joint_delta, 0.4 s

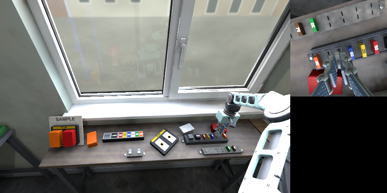R joints 34 64 30 68 -33 57 -16, 621 -201 82, -1 -1 -100, -26 97 -1, 8. Torso joints 427. Base. Camera 4 154 777, 78 17 -60, 22 -98 0

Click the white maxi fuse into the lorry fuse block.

R497506497501500495503492 B500500500
